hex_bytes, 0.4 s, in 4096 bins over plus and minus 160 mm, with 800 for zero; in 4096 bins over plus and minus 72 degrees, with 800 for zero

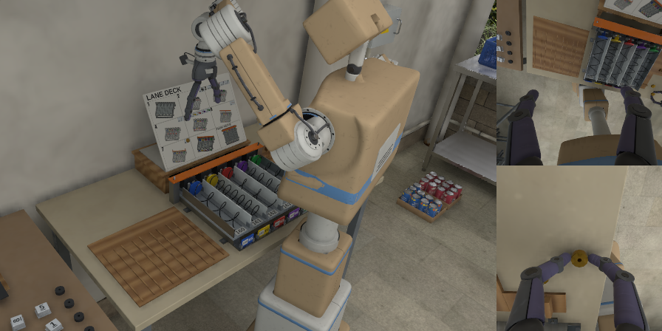R 503 1094 1566, 0 100 0, 68 0 -73, 26, tips 0 -21 146, 0 22 147. L -75 610 1215, 0 100 0, 52 0 85, 126, tips 0 75 146, 0 -74 147. Base. Camera 1105, 5 55 83, 100 -9 0

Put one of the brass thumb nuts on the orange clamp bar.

7FC804808800800800F0F8008A27BE80071A799800800800800800800000800800800800800800800800800
